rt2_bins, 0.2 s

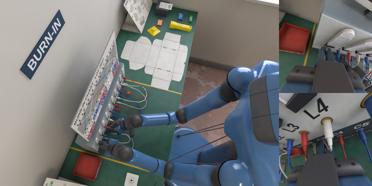R 682 74 842, 71 27 -65, 0 -92 -39, 11. L 681 184 927, 71 -14 -69, 0 -98 21, 11. Base. Camera 436 326 2066, 10 -42 -90, -96 -27 2

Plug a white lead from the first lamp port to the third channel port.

0 128 128 128 128 128 128 197 128 128 128 128 128 128 196 128 128 128
